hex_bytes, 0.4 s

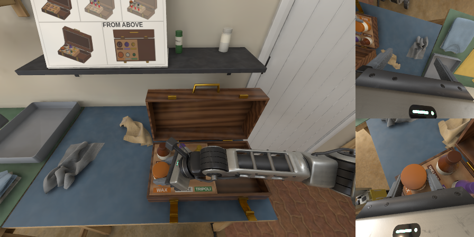R -56 456 200, -68 71 18, 26 0 96, 57. L -385 178 170, 0 100 0, -100 0 -2, 110. Base. Head 0 45. Camera 560, 0 71 71, 100 0 0

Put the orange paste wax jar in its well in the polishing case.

7A47F685A800800800861800800800800800800000800800800800800
